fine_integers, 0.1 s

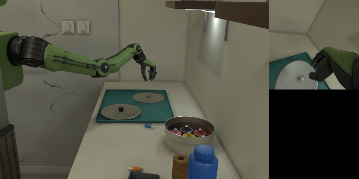R 681 -534 131, 4 -4 -100, 69 -72 5, 20, tips 15 29 125, 24 64 126, 6 64 125, -10 40 66. Base. Camera -909 -823 585, 93 22 -31, 23 -97 1
68086,-53376,13110,28672,11577,280,2022,1468,2908,12453,2400,6425,12565,602,6434,12537,-995,4034,6623,0,0,0

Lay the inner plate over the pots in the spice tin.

68093,-53398,11887,28675,11578,280,2841,1468,2308,12453,2400,7025,12565,602,7034,12537,-996,4026,6554,0,0,0
